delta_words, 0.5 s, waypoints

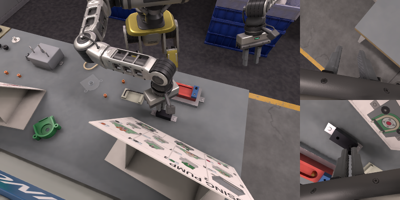R 28 603 319, 0 100 0, -87 0 -49, 7. L 408 572 512, 21 90 -37, -98 16 -15, 34. Base. Camera 673, -2 86 50, 100 2 0

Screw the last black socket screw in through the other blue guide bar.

R right 5 up 36 away 15 ccw 39 close 7 L right 0 B500500500
